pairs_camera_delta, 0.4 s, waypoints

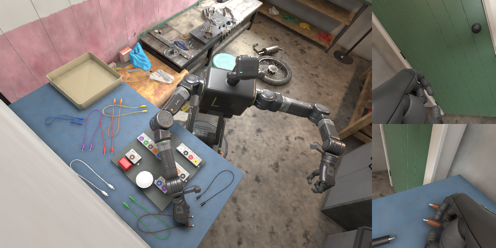R 13 461 1024, 27 50 82, -1 86 -52, 10, tips 17 29 106, 18 65 107, 6 43 75, -10 40 66, -22 39 60. L 600 306 987, -38 73 57, 8 -59 81, 11, tips 17 -29 106, 18 -65 108, 6 -43 74, -10 -40 66, -22 -39 60. Base. Camera 1103, 13 -51 -85

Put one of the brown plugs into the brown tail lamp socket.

R: position x=-1 y=-1 z=+7 grip=-1 thumb thumb_x=+0 thumb_y=+0 thumb_z=+0 index index_x=-1 index_y=+0 index_z=+0 middle middle_x=+0 middle_y=+0 middle_z=+1 ring ring_x=+0 ring_y=+1 ring_z=+0 little little_x=+0 little_y=+0 little_z=+0 | L: position x=+0 y=+0 z=+0 grip=+1 thumb thumb_x=+0 thumb_y=+0 thumb_z=+0 index index_x=+0 index_y=+0 index_z=+0 middle middle_x=+0 middle_y=+0 middle_z=+0 ring ring_x=+0 ring_y=+0 ring_z=+0 little little_x=+0 little_y=+0 little_z=+1 | base forward=+0 left=+0 turn_left=+0.0
